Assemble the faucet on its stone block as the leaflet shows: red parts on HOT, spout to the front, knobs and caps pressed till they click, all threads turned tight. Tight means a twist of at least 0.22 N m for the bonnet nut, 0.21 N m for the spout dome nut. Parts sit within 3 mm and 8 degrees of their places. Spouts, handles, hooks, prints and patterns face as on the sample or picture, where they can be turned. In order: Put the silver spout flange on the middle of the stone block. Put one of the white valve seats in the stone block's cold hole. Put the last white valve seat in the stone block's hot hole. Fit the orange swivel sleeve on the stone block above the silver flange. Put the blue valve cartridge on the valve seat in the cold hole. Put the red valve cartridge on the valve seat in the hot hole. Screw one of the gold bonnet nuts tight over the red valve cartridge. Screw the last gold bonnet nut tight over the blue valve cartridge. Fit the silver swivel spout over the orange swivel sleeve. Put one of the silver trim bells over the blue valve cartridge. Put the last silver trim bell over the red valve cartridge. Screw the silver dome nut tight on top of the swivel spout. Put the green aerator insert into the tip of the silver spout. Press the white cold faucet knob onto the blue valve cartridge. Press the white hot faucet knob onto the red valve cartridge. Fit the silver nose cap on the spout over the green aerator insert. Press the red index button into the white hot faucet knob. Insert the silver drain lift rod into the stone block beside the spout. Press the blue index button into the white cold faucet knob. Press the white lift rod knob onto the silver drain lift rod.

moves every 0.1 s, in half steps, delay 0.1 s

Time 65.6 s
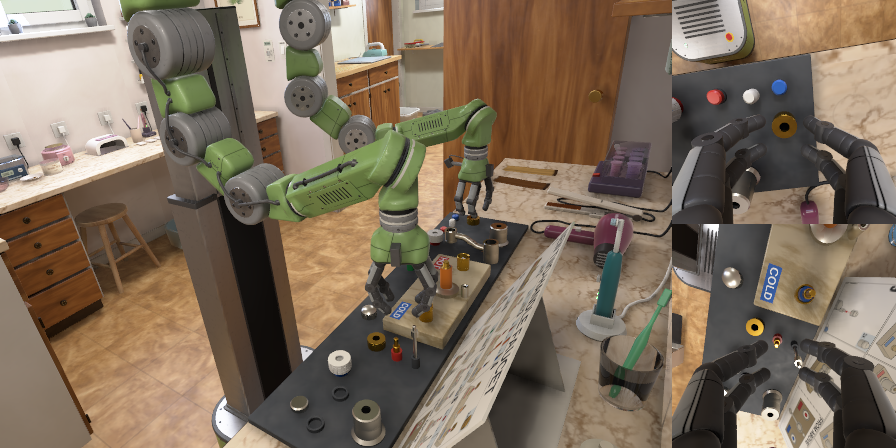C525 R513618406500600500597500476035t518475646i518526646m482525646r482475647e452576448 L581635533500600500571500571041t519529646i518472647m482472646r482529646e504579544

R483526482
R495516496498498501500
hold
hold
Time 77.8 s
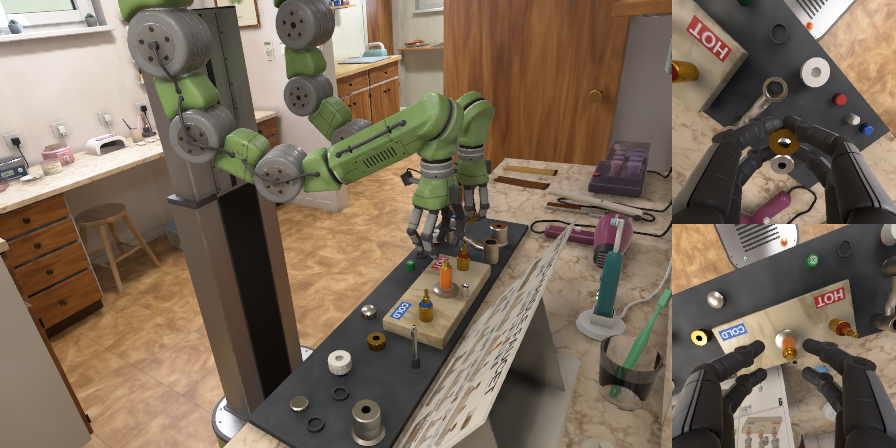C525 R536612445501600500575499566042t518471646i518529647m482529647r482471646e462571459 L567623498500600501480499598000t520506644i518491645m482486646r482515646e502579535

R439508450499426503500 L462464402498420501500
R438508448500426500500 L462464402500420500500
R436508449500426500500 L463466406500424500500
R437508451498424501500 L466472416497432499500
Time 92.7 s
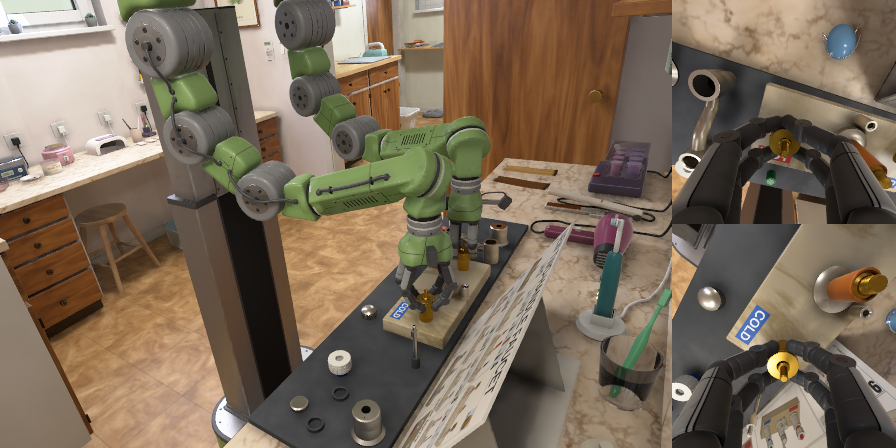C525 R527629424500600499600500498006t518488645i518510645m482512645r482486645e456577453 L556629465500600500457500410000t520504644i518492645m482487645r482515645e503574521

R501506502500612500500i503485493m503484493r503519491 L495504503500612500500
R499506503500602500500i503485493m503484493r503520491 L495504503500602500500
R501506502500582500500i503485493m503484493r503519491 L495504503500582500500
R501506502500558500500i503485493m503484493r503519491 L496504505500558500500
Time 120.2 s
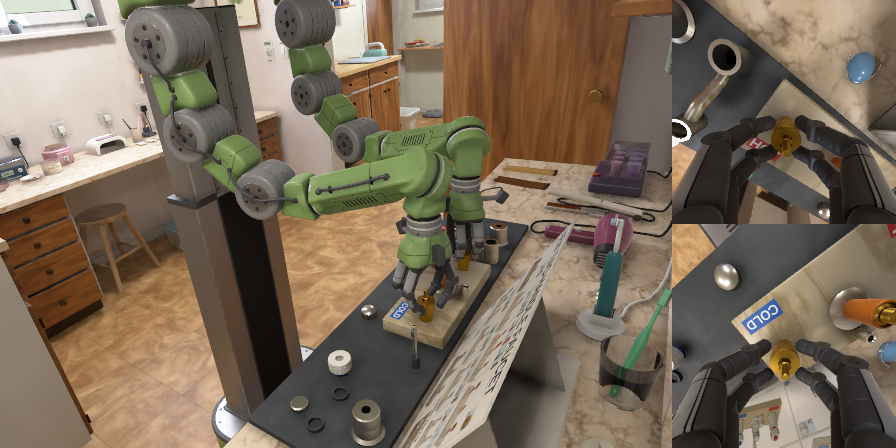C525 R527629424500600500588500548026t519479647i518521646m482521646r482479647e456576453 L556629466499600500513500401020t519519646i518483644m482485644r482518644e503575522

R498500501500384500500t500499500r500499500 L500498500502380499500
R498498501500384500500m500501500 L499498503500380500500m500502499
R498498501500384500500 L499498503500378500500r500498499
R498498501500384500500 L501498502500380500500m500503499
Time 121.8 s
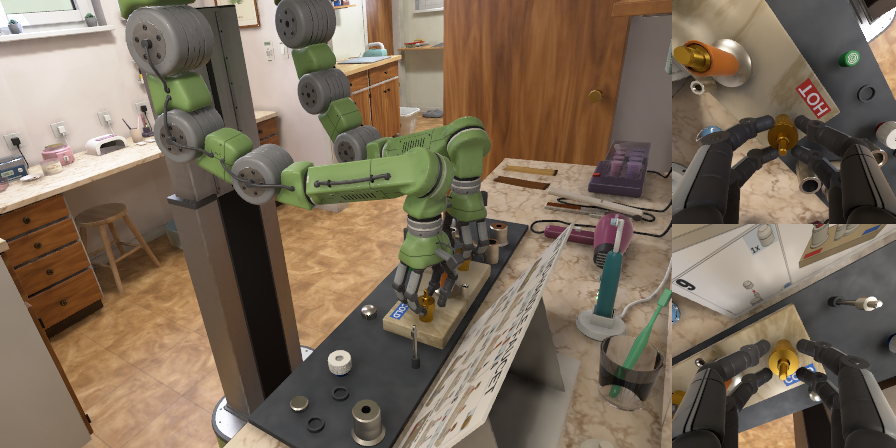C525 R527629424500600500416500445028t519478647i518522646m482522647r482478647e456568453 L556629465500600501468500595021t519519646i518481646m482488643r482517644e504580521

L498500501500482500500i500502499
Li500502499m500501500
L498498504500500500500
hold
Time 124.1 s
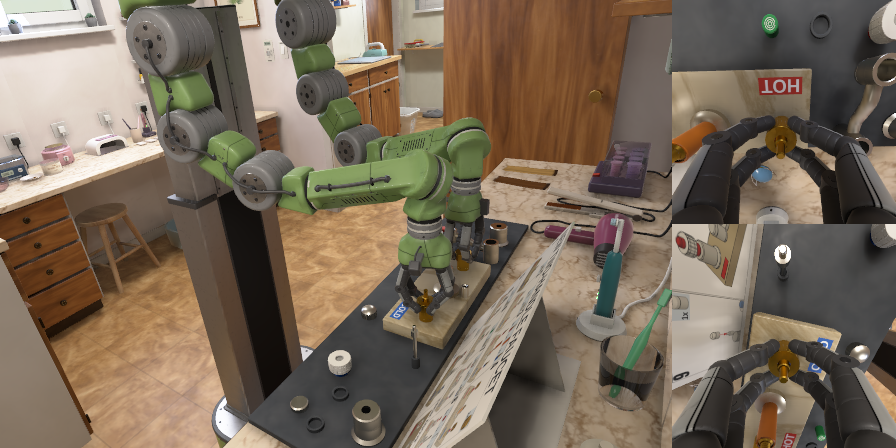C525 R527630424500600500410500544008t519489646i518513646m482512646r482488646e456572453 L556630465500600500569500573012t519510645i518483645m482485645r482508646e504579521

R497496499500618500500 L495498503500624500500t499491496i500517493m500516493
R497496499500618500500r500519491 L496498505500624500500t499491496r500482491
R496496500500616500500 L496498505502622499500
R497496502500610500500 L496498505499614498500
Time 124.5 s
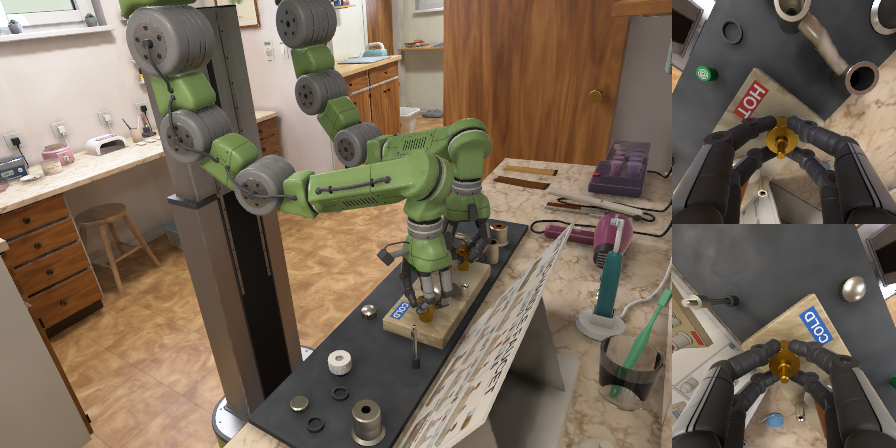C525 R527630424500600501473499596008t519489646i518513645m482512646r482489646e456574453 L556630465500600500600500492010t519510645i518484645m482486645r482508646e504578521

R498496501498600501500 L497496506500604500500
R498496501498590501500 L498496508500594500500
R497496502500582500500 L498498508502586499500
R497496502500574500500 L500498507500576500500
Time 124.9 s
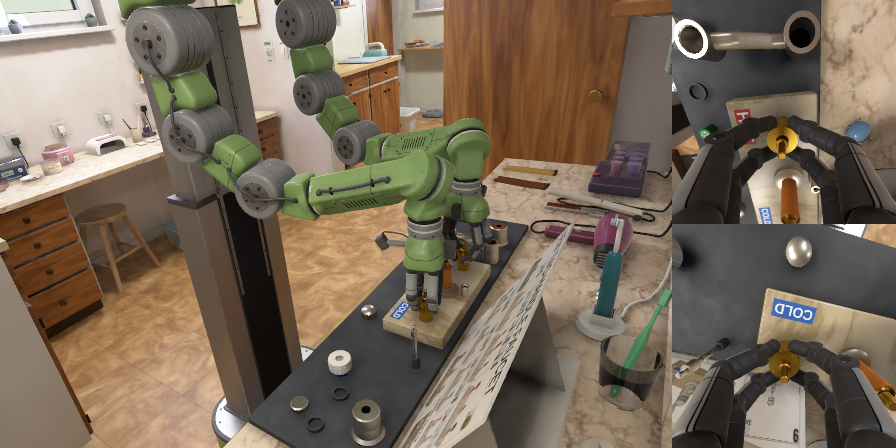C525 R527630424500600500541500591008t519489646i518513645m482512646r482489646e456576453 L556630465499600500569500428010t519511645i518485645m482487645r482509646e503577521

R498496501500568500500 L500496507500570500500
R498496501500562500500 L500496509499564498500t499490495i500515494m500514494r500480490
R498496501500558500500 L500498509501560497500
R498496501500556500500 L502496508502554499500
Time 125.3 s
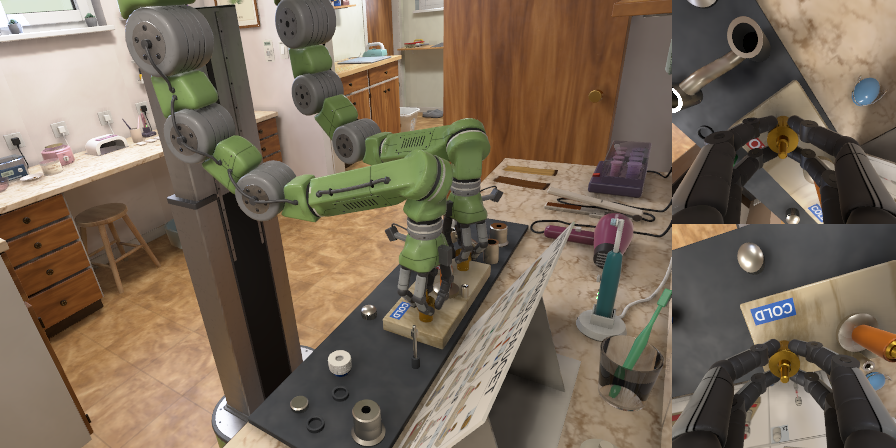C525 R527630424500600501578500563008t519489646i518513645m482512646r482489646e456577453 L555630465500600499527499404010t519511645i518485645m482488645r482509646e503576522

R498496501498552501500 L502496508500550500500
R498496501497540499500 L502496508500538500500
R499498503500498500500 L499498503500498500500t499489495m500512494
hold
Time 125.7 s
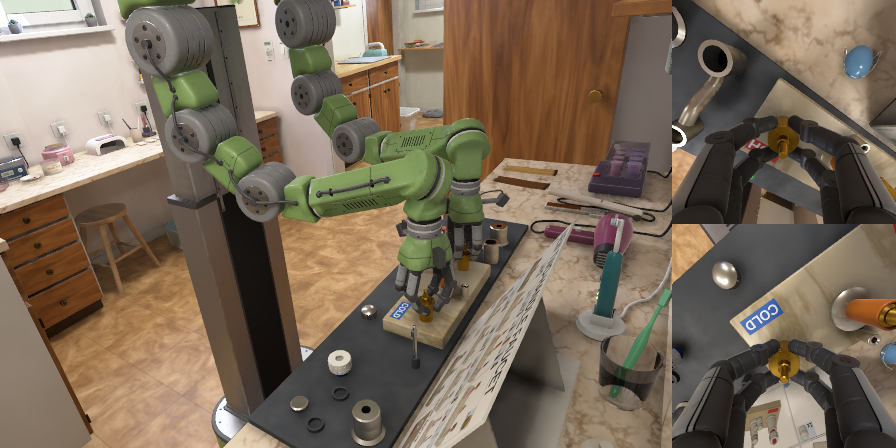C525 R527630424500600500592500539008t519489646i518512645m482512646r482489646e456577453 L555630465499600500497500400010t519511645i518485645m482488645r482509646e503575522

hold
hold
hold
R499498503500516500500 L500498507500518500500
R499498503500532500500 L500498507500540500500
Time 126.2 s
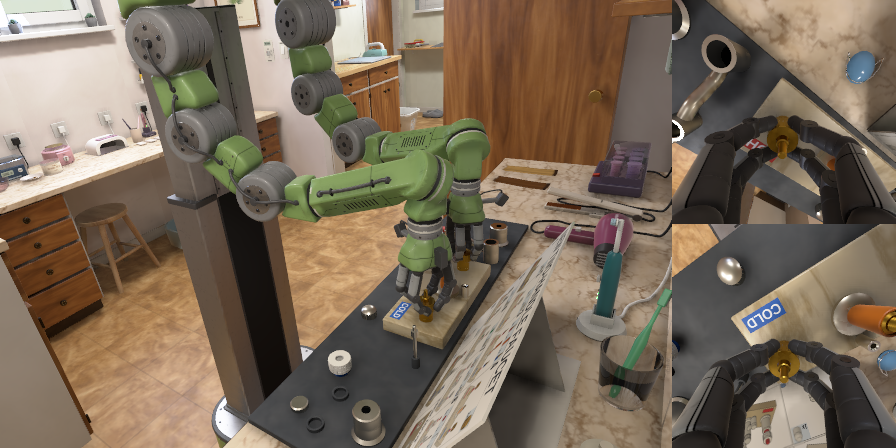C525 R527630424500600500589500546008t519489646i518512645m482512646r482489646e456577453 L555630465499600499503500400010t519511645i518485645m482487645r482509646e503575521

R499498503500544500500 L501498506500550500500
R499496503500548500500 L501498506500548500500
R499498503500496500500 L499498503500496500500
hold
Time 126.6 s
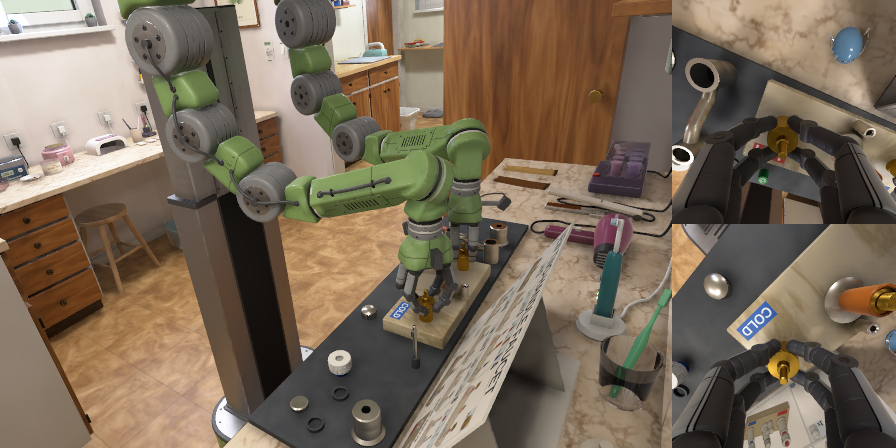C525 R527630424499600501598500522004t519491645i518510644m482513646r482487646e457577453 L555630465499600499472499404010t519511645i518485645m482488644r482509646e503574522

hold
hold
hold
L500498504500506500500
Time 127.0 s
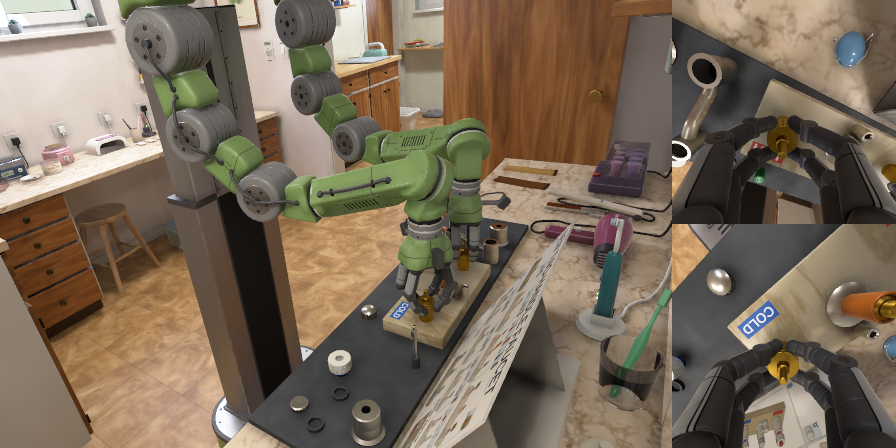C525 R527630424500600501595500532003t520492645i518510644m482512646r482486646e457577453 L555630465499600499481499402010t519511645i518485645m482487644r482508646e503575521

L500498507500516500500
L501498506500520500500
R498498501 L501498506500518500500i501515494m501512495r501480489
L501498506500512500500
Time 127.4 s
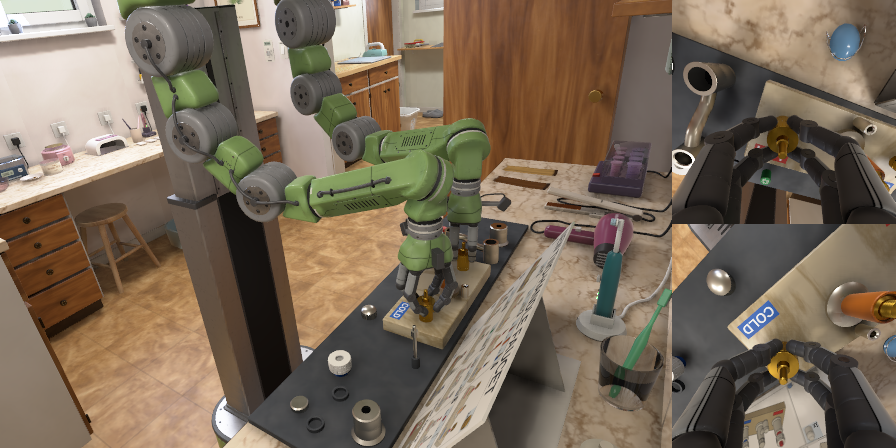C525 R527630424500600501595500531003t520492645i518510644m482512646r482486646e457577453 L555630465499600499472499404010t519510645i518485645m482488644r482509646e503574522

hold
Li500516493m500514494r500480490
L500498504
L500498504502502499500
L500498504502514499500
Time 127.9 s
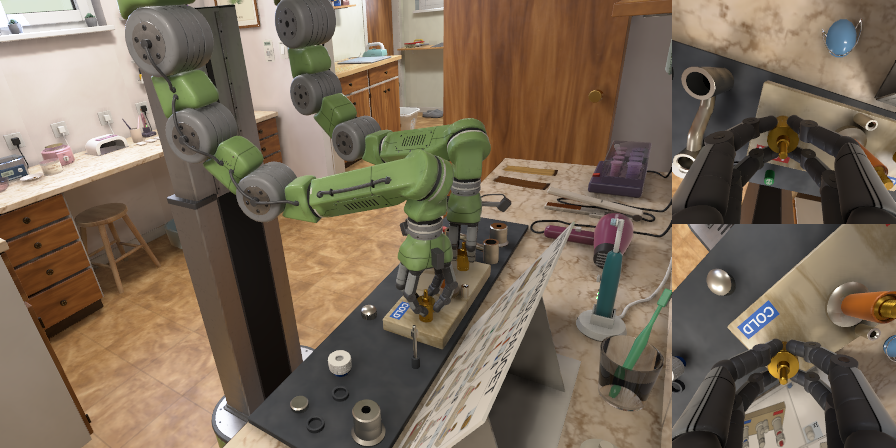C525 R527630424500600501595500531003t520492645i518510644m482512646r482486646e456577453 L555630465498600499467499406010t520510645i518485645m482489644r482509646e503574522

L500498504500528500500
L500498504500538500500
L502498503500544500500
L501498502500548500500
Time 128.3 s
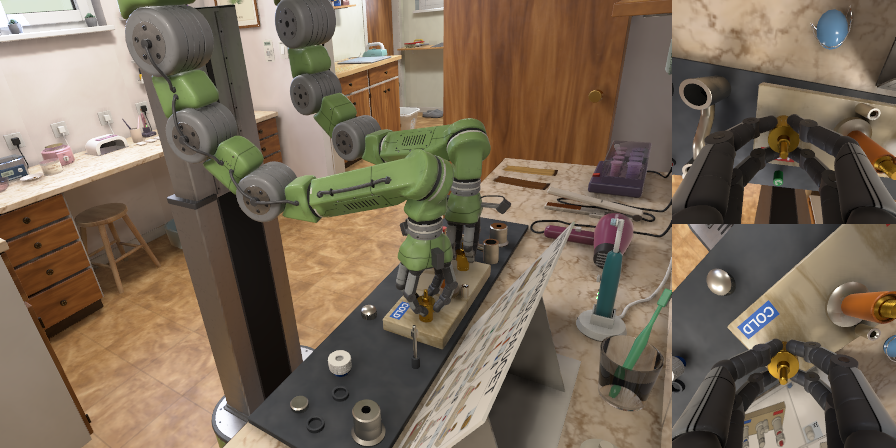C525 R527630424500600500595500532003t520492645i518510644m482512646r482486646e456577453 L555630465498600500452499412009t521510645i518485645m482491644r482508646e503574522

L501498502499548498500
L501498502499544498500
L501498502500536500500
L501496502502524499500
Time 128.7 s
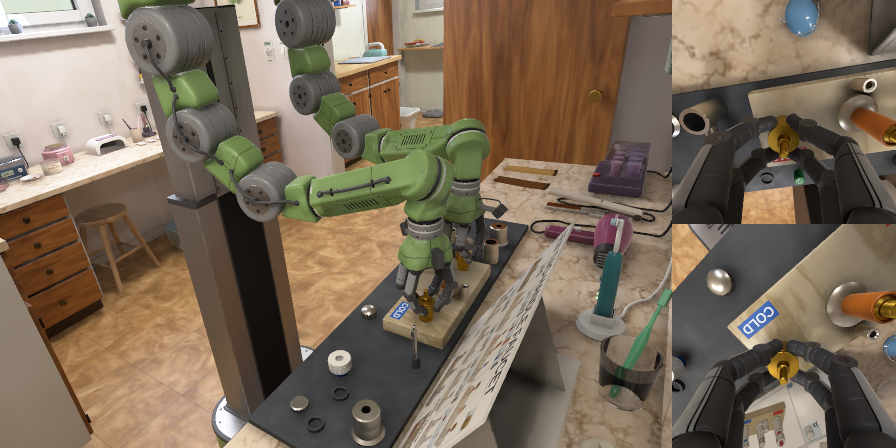C525 R527630424500600500595500531003t520492645i518510644m482513646r482486646e457577453 L555630465499600500427499432009t521509644i518484645m482492644r482508645e503573522

hold
hold
L501496502500520500500
L501496502500540500500
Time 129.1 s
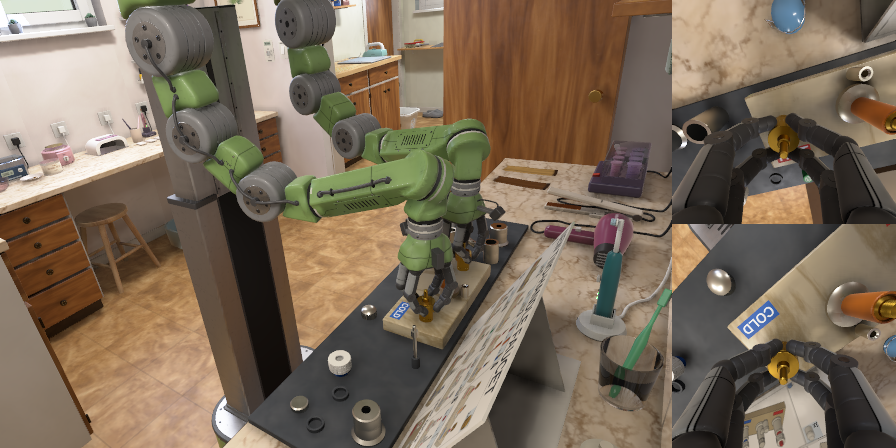C525 R527630424500600501595500531003t520492645i518510644m482512646r482486646e456577453 L555630465499600501420499439008t522509644i518484645m482492644r482508645e503573522

L500496500500552500500
L500496500499550498500
L500496500499532498500
L502496499500514500500
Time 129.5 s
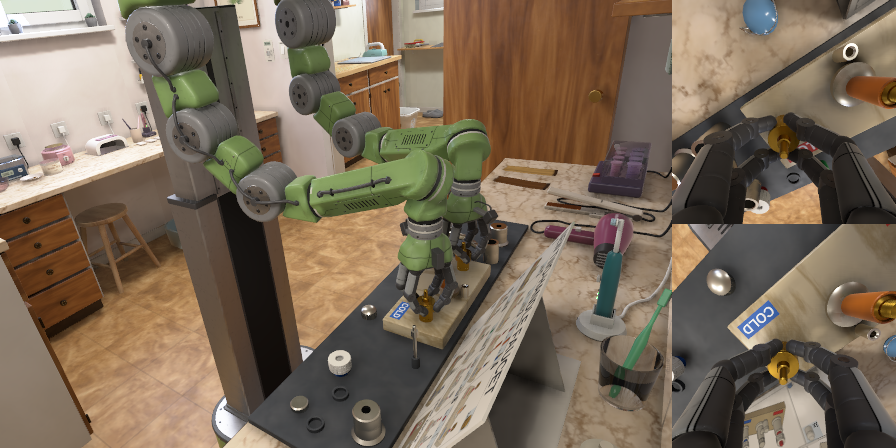C525 R527630424500600500595500531003t520492645i518510644m482512646r482486646e456577453 L555630466499600501406499466007t523507644i518484645m482495643r482505644e503572522

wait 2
L502492499t496494497i500517493m500505497r500485492
L502490499t496498499i500512496m500499499r500492496
Lt497507501i500502499m500489502r500506500
L501490497499498498500t497513502i500495501m500482504r500516502
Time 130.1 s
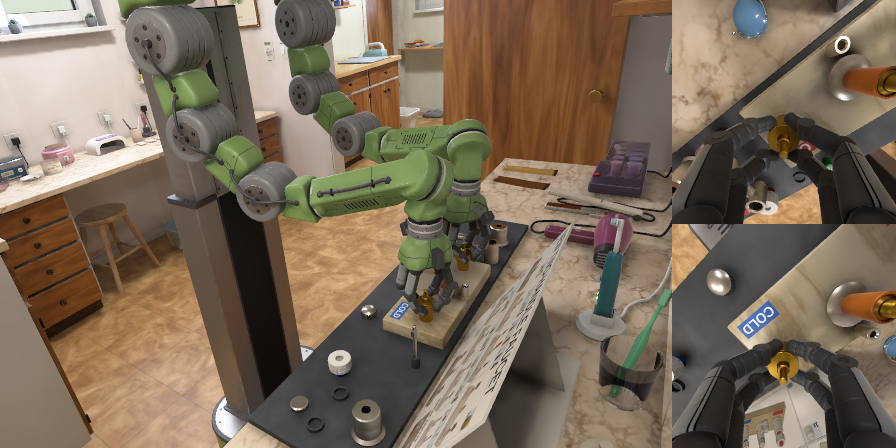C525 R527630424500600501595500531003t520492645i518510644m482512646r482486646e457577453 L555630466498600501404499471008t523507644i518484645m482496642r482505644e503572521

L501490497499486498500t497513502i500495501m500481504r500517502
L497494499500468500500t497510501i500494501m500486503r500515501
L497500502500444500500t498504501i500497501m500494502r500507501
L498500501500426500500t499500500m500499500r500501500
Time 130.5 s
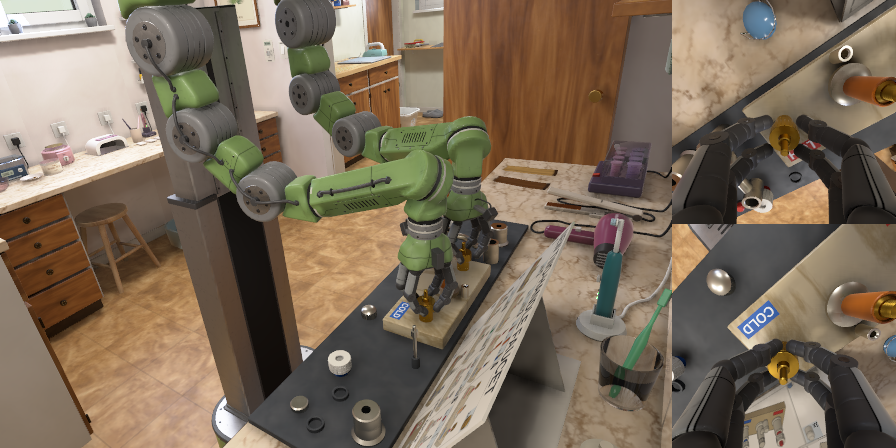C525 R527630424500600501595500531003t520492645i518510644m482512646r482486646e456577453 L556629465499600500408499461027t519522646i518479646m482478646r482522646e503572521

L499498503500412500500m500502500r500498500
L499498503500406500500
L497500502500408500500i500501500
L498500501500416500500
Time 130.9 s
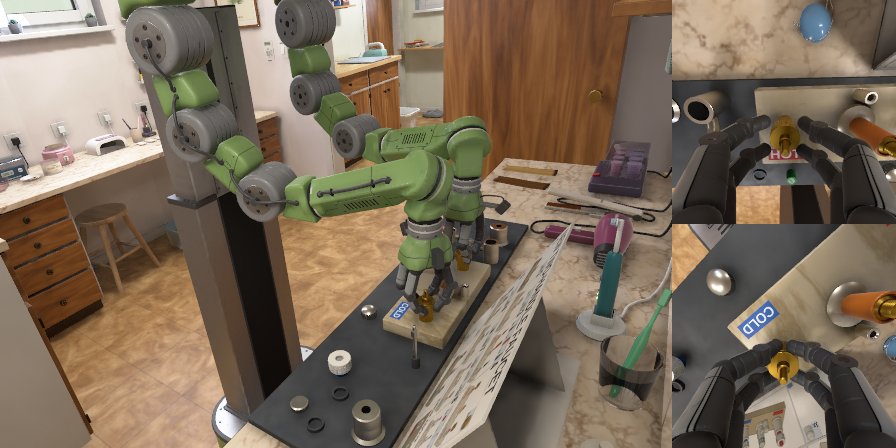C525 R527630424500600500595500531003t520492645i518510644m482512646r482486646e456577453 L556629465499600500446499416029t518522646i518477647m482477647r482523647e503573522

L498500501500434500500
L498498501500452500500
L498498501500474500500
hold
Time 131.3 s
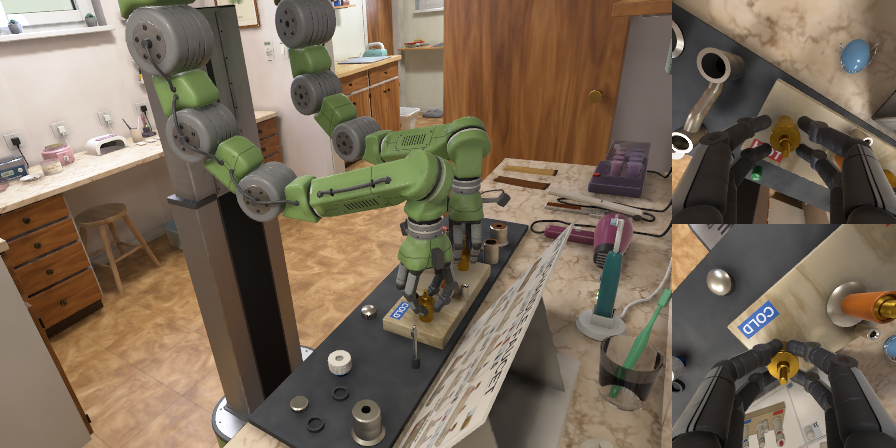C525 R527630424500600500595500531003t520492645i518510644m482512646r482486646e456577453 L555629465499600499493499400028t518522646i518478647m482478647r482522647e503575522

hold
hold
L498500501t500496500i500505500m500505500r500495500
hold
L498500501t500496500i500505500m500505500r500495500
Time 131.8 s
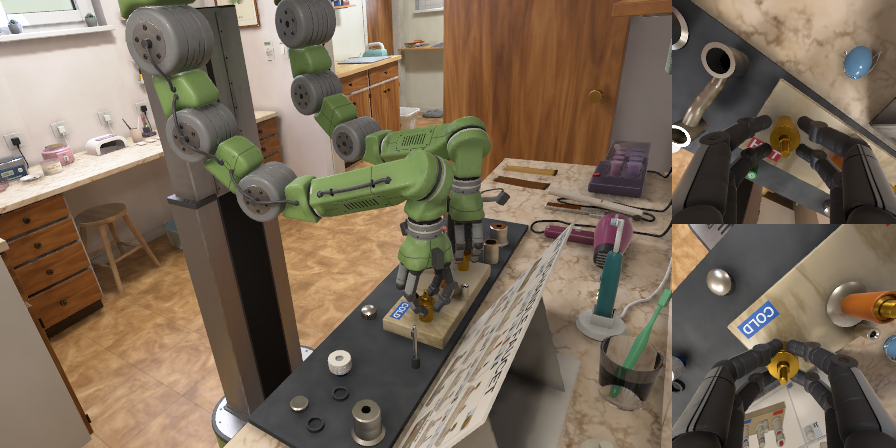C525 R527630424500600500595500531003t520492645i518510644m482512646r482486646e456577453 L556629465499600499496499400028t518522646i518478647m482478647r482522647e503575522

L498500501500502500500t500496500i500505500m500505500r500495500
L498500501500512500500t500496500i500505500m500505500r500495500
L498500501500522500500t500496500i500505500m500505500r500495500
L497498502500526500500t500499500i500501499m500502499r500498499
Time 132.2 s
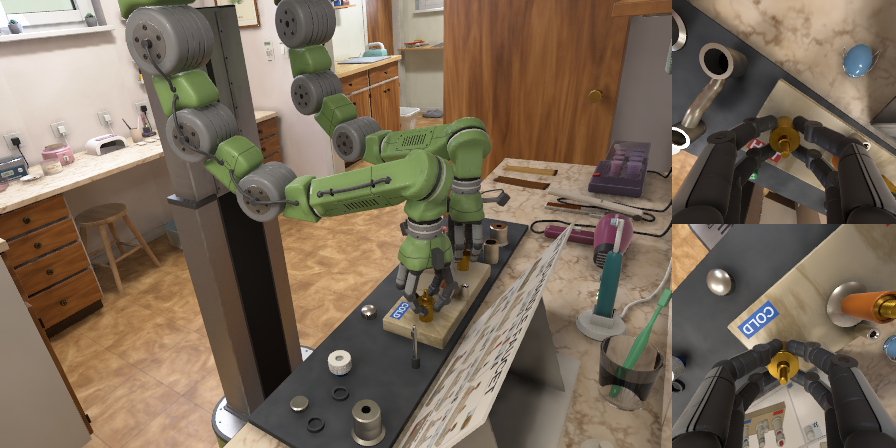C525 R527630424500600500595500531003t520492645i518510644m482512646r482486646e456577453 L556630465499600499495499400016t518517646i518485647m482484647r482516647e503575522

L497498502500524500500t500495498i500509496m500509496r500491496
L498500501500516500500t500490495i500518492m500516493r500483492
L498498501t500488494i500520491m500517492r500481491
Lt499488495i500519491m500516492r500481492
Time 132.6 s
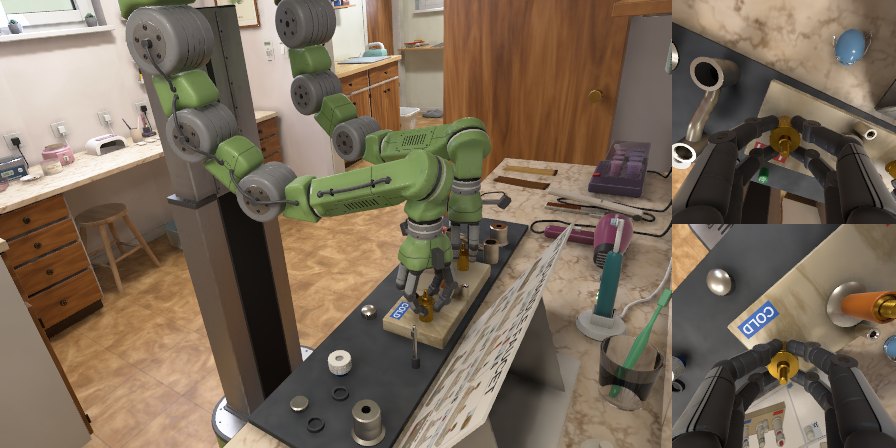C525 R527630424500600500595500531003t520492645i518510644m482512646r482486646e456577453 L556630465499600500477499403011t519514646i518487646m482489646r482513646e503574522

Li500519491m500516492
L498496501499502498500t499488495
L498496501499514498500r500482492
L498496501500528500500
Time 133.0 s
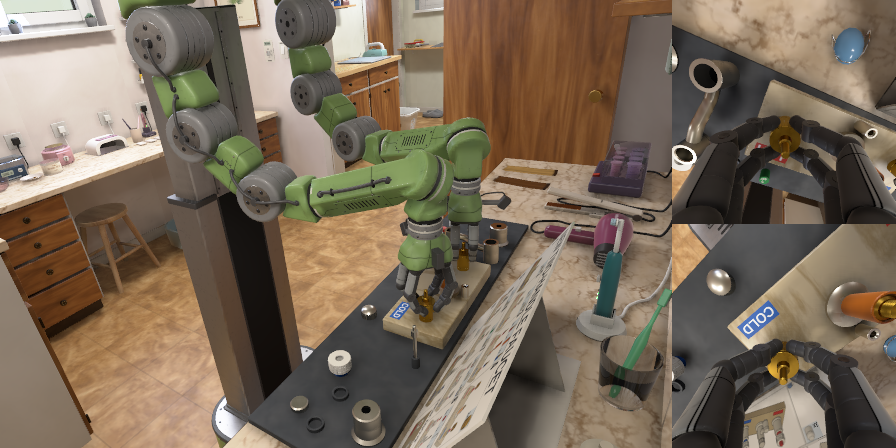C525 R527630424500600501595500532003t520492645i518510644m482512646r482486646e456577453 L556630465499600499475499403009t519513645i518488646m482490645r482512645e503574522

L498496501500540500500
L498496501500544500500
L498496501500548500500m500516492
L499496498500546500500
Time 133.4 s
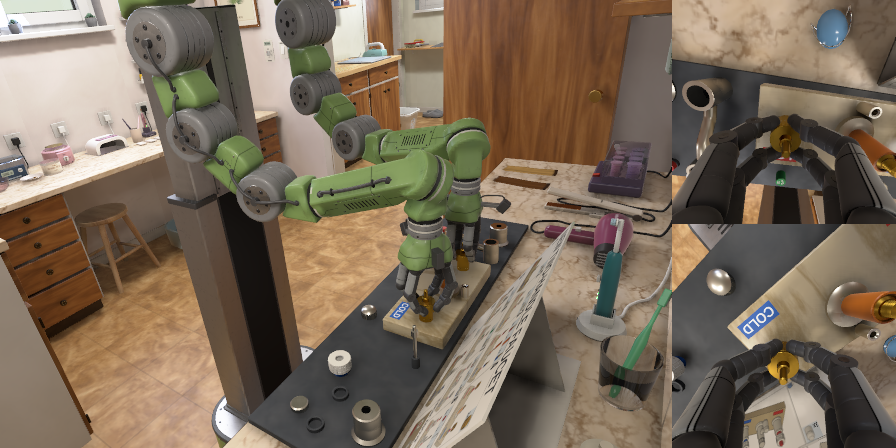C525 R527630424500600500595500532002t520492645i518510644m482512646r482486646e456577453 L555630466499600500450499413007t521510645i518487646m482493644r482511645e503574522

L499496498500534500500
L499494498498522501500
L499494498498516501500
L499494498499516498500
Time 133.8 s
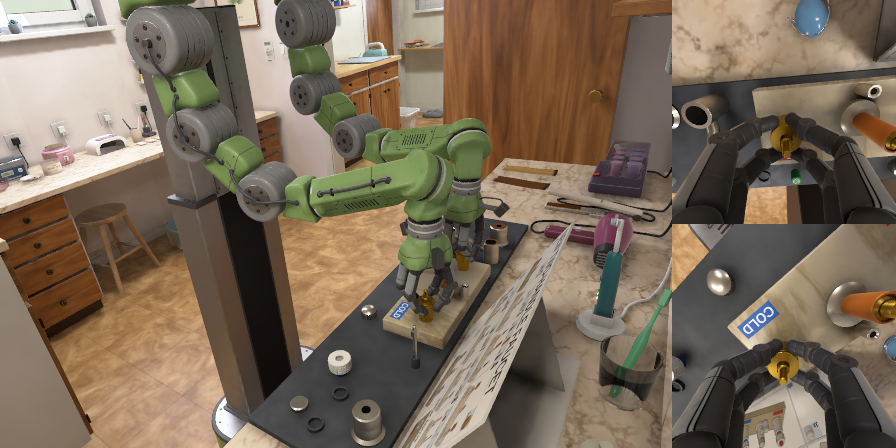C525 R527630424500600500595500531002t520492645i518510644m482512646r482486646e456577453 L556630466498600500433499425005t523508644i518487646m482496643r482510645e503573522

L498494497499514498500
L498494497500514500500
hold
hold
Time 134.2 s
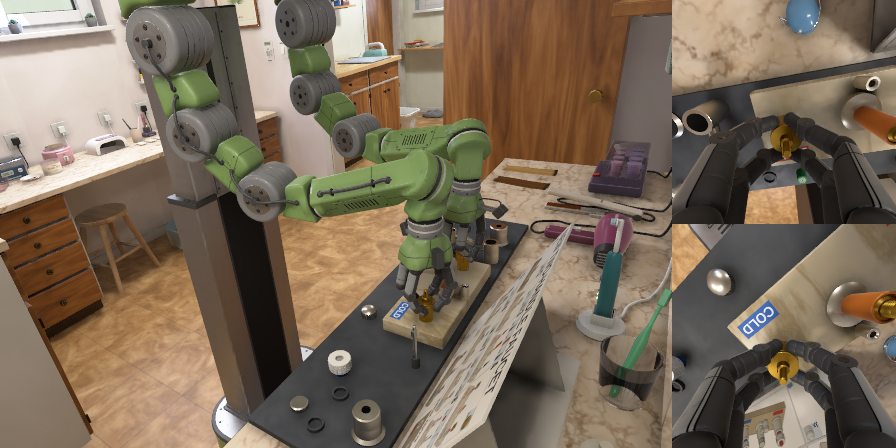C525 R527630424499600500595500531002t520492645i518510644m482512646r482486646e456577453 L556630466498600501427500431004t523506643i518487646m482498643r482508644e503573522

L498494497497502499500
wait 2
Ri500486493 Lt496496497m500508494
R498500501t499501498i500494497m500490495r500512494 L498496497t496501499i500512494m500501498r500494496
Rt499486501i500511501m500507500r500494499 Lt496512502i500496499m500485502r500509501
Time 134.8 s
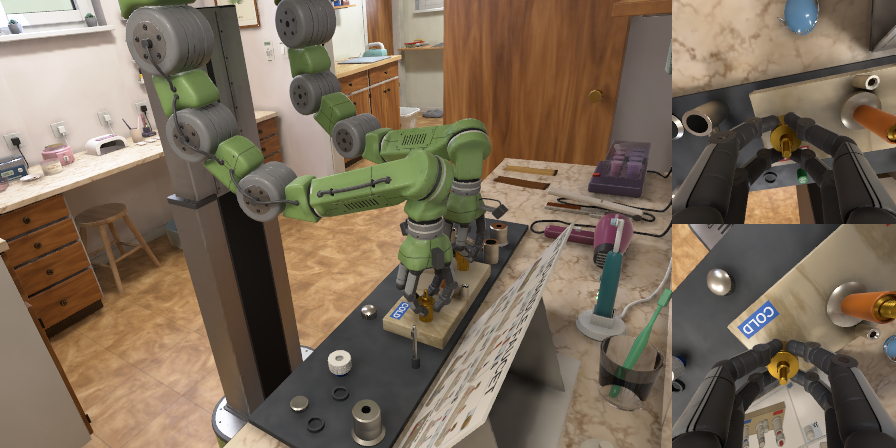C525 R527630424500600500595500531002t520492645i518510644m482512646r482486646e456577453 L556630466499600501427499432004t523507643i518487646m482497643r482508644e503573522

Rt499477502i500522502m500520501r500482500 Lt496520504i500486501m500475504r500520503
Rt499476502i500524503m500522502r500480501 Lt497519502i500485501m500472504r500522503
R498498501m500517501r500484501 L500496500t498513501i500487501m500477502r500517502
R498486501t500495500i500507500m500507500r500493500 L499488503t499504500i500494500m500492500r500506500
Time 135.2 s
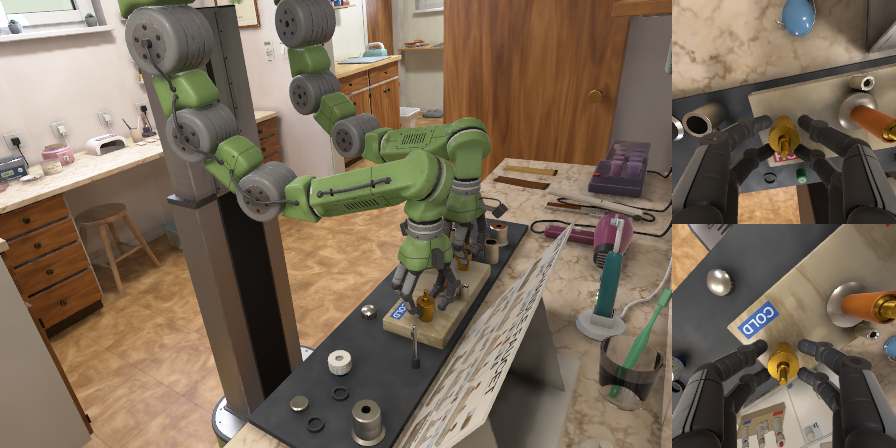C525 R527630424500600501595500531041t519471647i518527646m482527647r482472646e457577453 L555630465499600500427499432034t519525647i518476646m482477646r482524647e503573521

R498470501m500501500r500499500 L498472504i500499500m500499500
R497442499t500501500 L498444504500496500500m500503500
R493422495 L503422505500488500500
R481420471 L514428513500464500500
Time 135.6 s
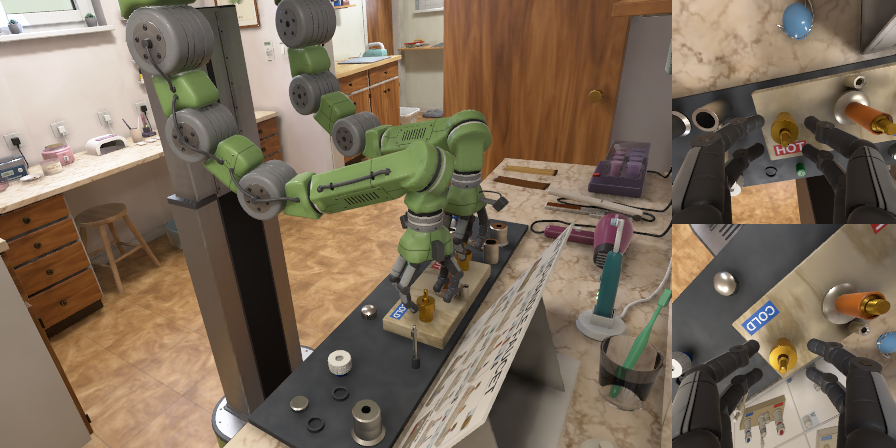C525 R527624424500600501595500531052t519466647i518534646m482534647r482466647e457576453 L556624465499600500427499432043t519530647i518470647m482470646r482530647e503571521

R467434445 L522452522500438500500
R455468425 L528480525501424502500
R448502412 L530502524501422502500
R445524407 L529520527500422500500
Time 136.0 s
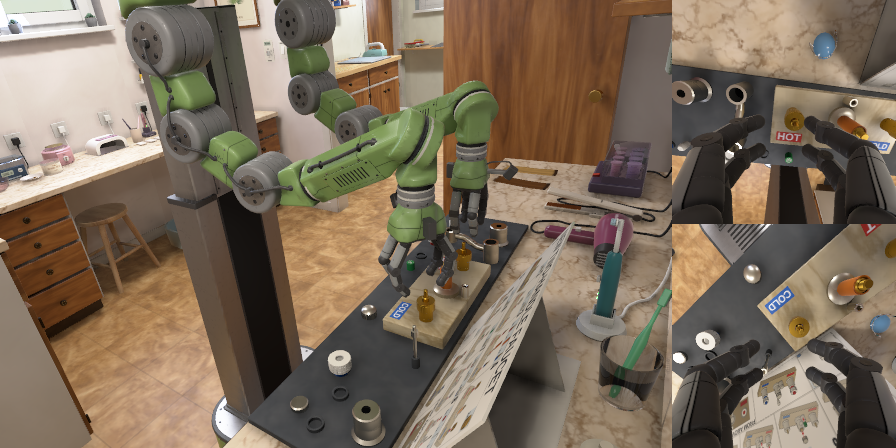C525 R521611414500600501595500531052t519466647i518534646m482534647r482466647e456571449 L560613469499600499458499409043t519530647i518471647m482471646r482530647e506568522

R445528407 L529526527502422499500
R444528410 L528528528502422499500
R444526410 L529528527500422500500
R444526410 L529530527500420500500
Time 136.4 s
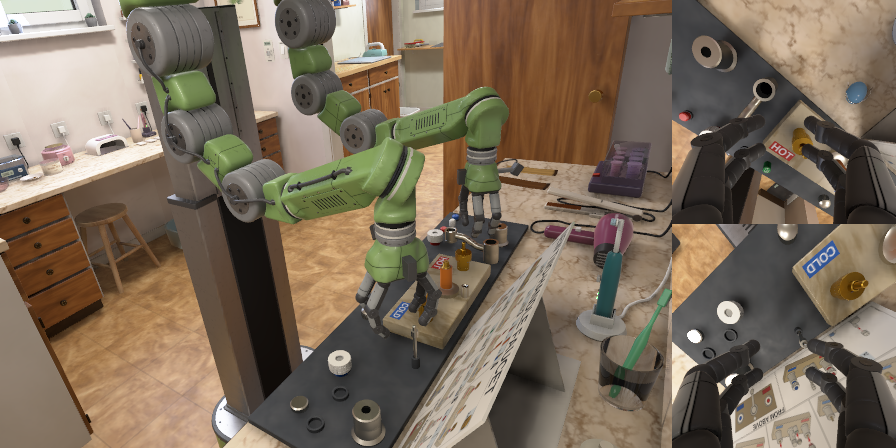C525 R510617395500600501595500531052t519466647i518534646m482533647r482466647e452572442 L566618474499600499513499401043t519530647i518471647m482471646r482530647e509571523

R445528412 L529530527500422500500
R447530415 L528528525499424498500
R453528426 L526526525499430498500
R468528452 L518518520502448499500
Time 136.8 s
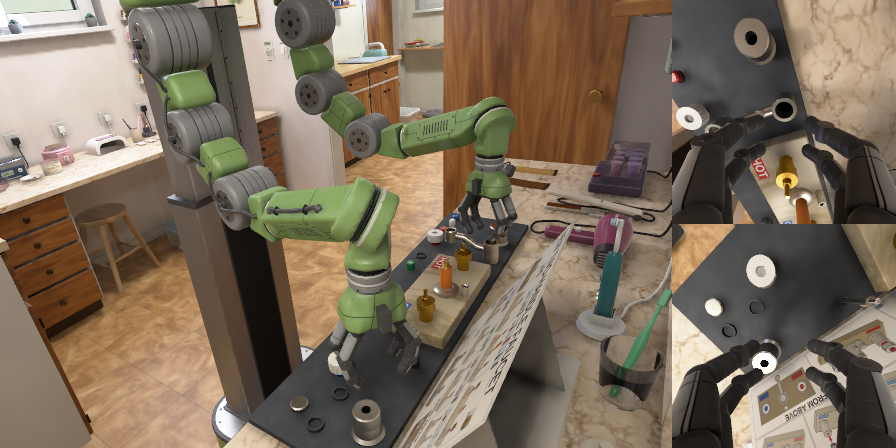C525 R499623376500600502595500531052t519466647i518534646m482533647r482466647e450572433 L573625480499600499564499423043t519530647i518471647m482471646r482530647e511574525

R485528478 L511512515500468500500
R496518498 L504504507499484498500
hold
hold
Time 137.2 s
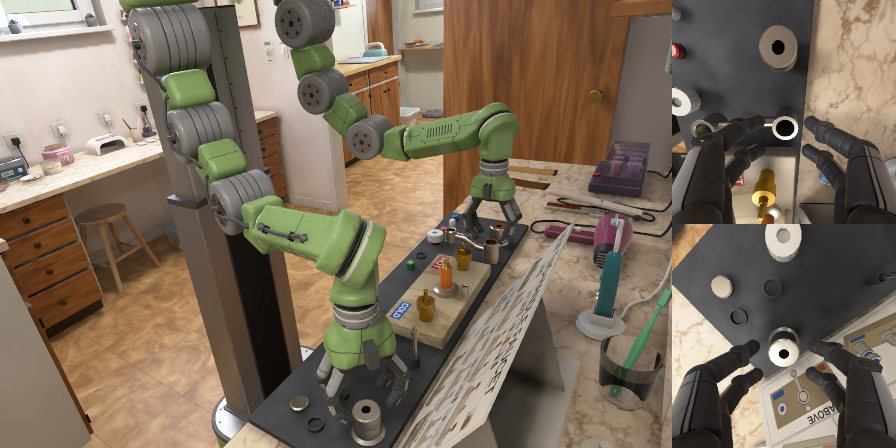C525 R495629369499600501595500531052t519466647i518534646m482533647r482466647e449572430 L576628482500600499583499444043t519530647i518471647m482471646r482530647e512576526

hold
hold
R498498501
hold
hold
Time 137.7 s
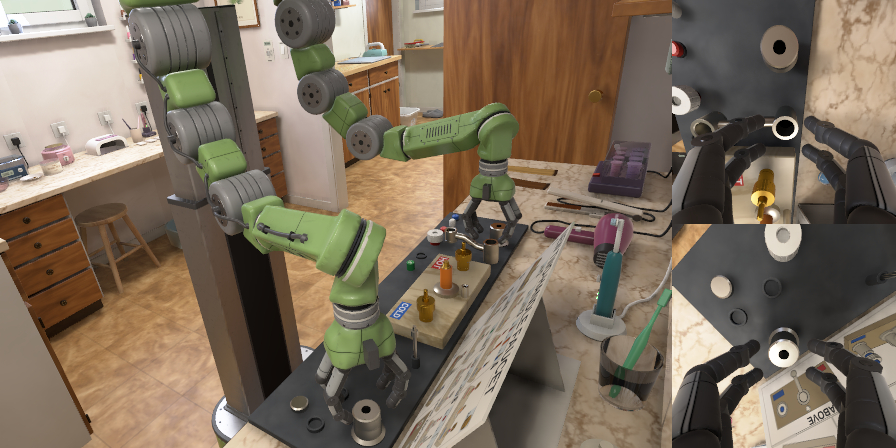C525 R495629369500600501595500531052t519466647i518534646m482533647r482466647e449573430 L576628482500600499583499444043t519530647i518471647m482471646r482530647e512576526

L499498503
hold
Re503508498 L499500503t500497500i500503500m500502500r500497500e505508497
L500508500t500495500i500505500m500505500r500495500
L500516500t500495500i500505500r500495500
L502522499t500495500i500505500m500505500r500495500
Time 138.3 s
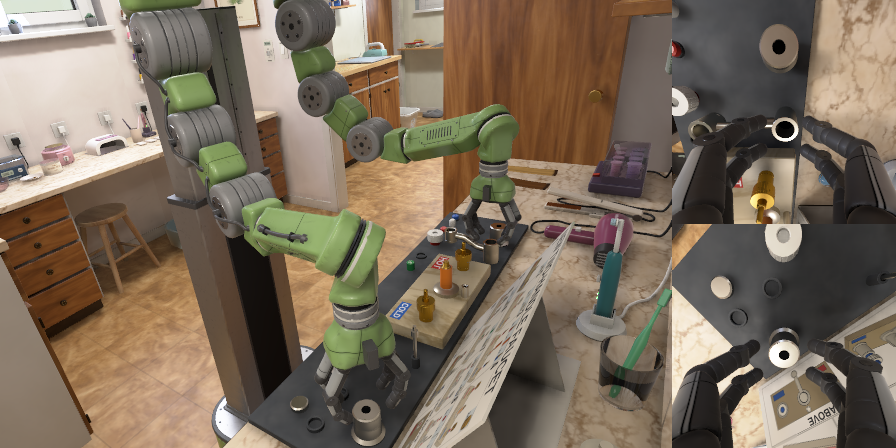C525 R495629369500600501595500531052t519466647i518534646m482533647r482466647e449574430 L576629482501600499583499444036t519526647i518474647m482474646r482527647e512577526

L501528502501500502500t500495500i500505500m500505500r500495500
L499524503t500495500i500505500r500495500
L499518503t500495500i500505500m500504500r500495500
L498512501t500495500i500505500m500504500r500495500
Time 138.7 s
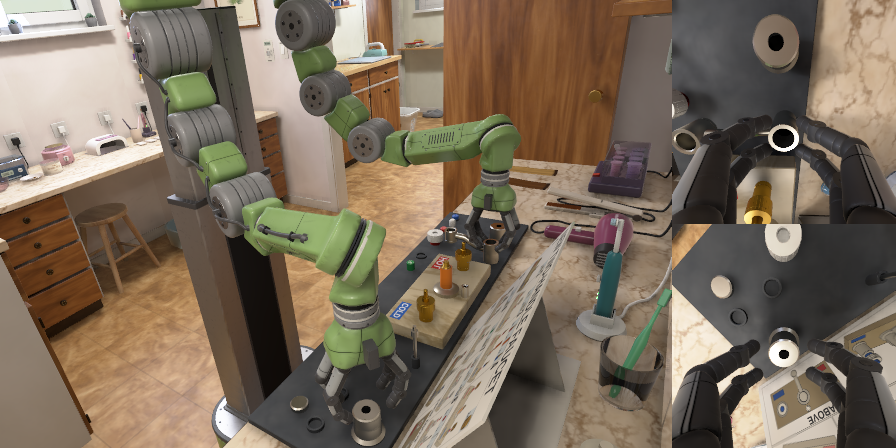C525 R495629369500600501595500531052t519466647i518534646m482533647r482466647e449574430 L576634482499600499583500444024t519520647i518480647m482479646r482521647e512577525

L498504501502500499500t500495500i500505500m500504500r500495500
Lt500495500i500505500m500504500r500495500
Lt500501500i500501500m500504500r500495500
Lt500501500i500499500m500504500r500499500
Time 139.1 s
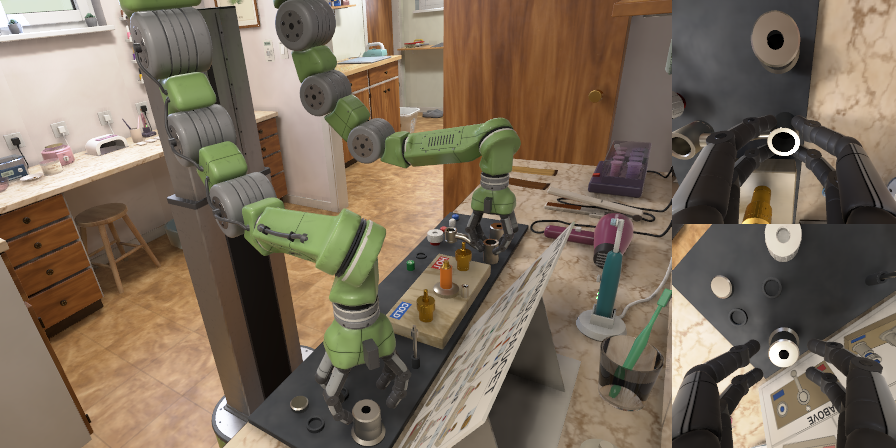C525 R495629369499600501595500531052t519466647i518534646m482533647r482466647e449574430 L576636482500600500583500444015t519515647i518484647m482483646r482516647e512578525

Lm500502500
Lt500491497i500511496m500508497r500490496
Lt500485494i500520492m500515493r500482492
Lt500485494i500520492m500516493r500481492
Lm500516493
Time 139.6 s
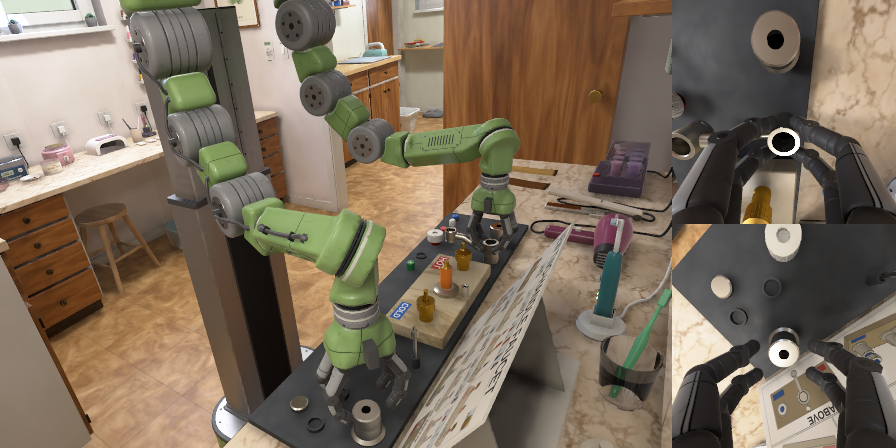C525 R495629369499600501595500531052t519466647i518534646m482533647r482466647e449574430 L576636482500600500583500444010t519513646i518487646m482487645r482513646e512578525

Li500518492r500482492
L498492501i500519492m500516493
L498486501501500502500t499488495m500517493r500481492
L498480501i500520491m500517492r500481491
L498474501t499487494i500521490m500518491r500480490
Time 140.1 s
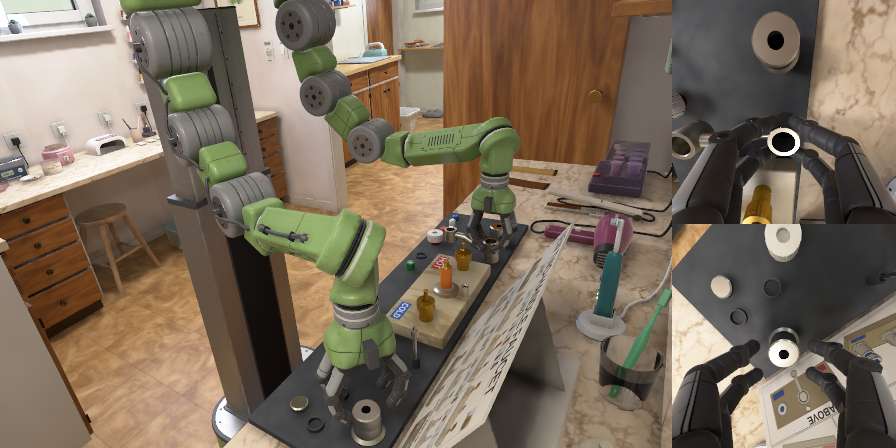C525 R495629369499600501595500531052t519466647i518534646m482533647r482466647e449574430 L576635482499600500583501444009t519512646i518487646m482488645r482512646e512577525

L499468503t499486493i500524488m500521489r500478489
L499462503501500502500t499485493i500525487m500522489r500477488
L498454501
L495442496
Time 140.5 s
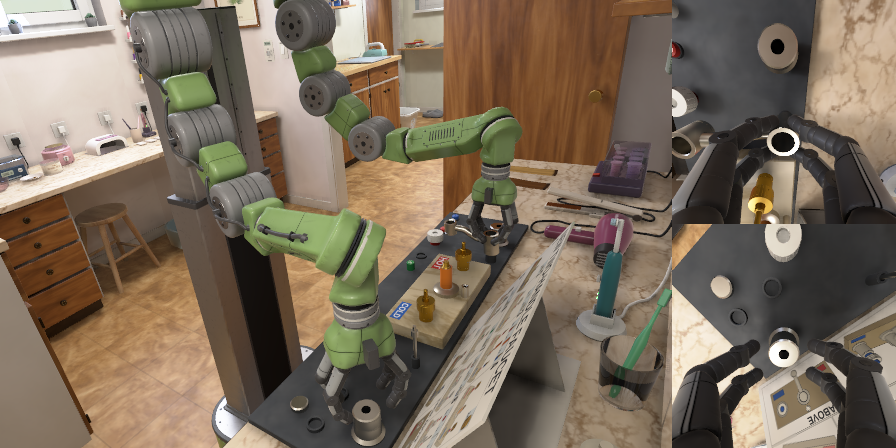C525 R495629369500600501595500531052t519466647i518534646m482533647r482466647e449574430 L576629482499600501583501444008t520511645i518487646m482488645r482512646e513576525

L482424480501498502500
L464416465502498503500
L447430447504496502500
Re502500499 L434452432502494503500e486468467
